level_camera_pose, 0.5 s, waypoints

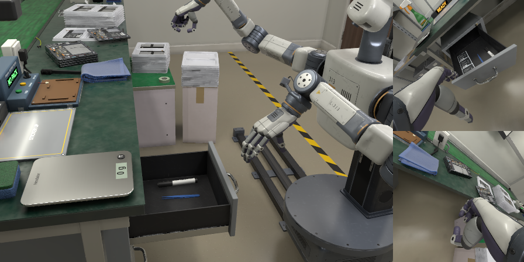R -48 383 1530, -4 100 1, -98 -4 17, 15, tips 17 26 106, 18 68 108, 6 43 74, -10 40 66, -22 39 60. L 199 550 878, 0 100 0, 96 0 27, 96, tips 15 12 123, 21 -106 124, 4 -106 125, -13 -107 122, -28 -104 102. Base. Camera 1236, 1 48 87, 100 -1 0
R488596633496600501402496517015t500500500i500500500m500500500r500500500l500500500 L550638469500600500596500527096t500500500i500500500m500500500r500500500l500500500 B500500500

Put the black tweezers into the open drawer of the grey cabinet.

R488596633496600501402496517014r500500501l500500501 B488356539
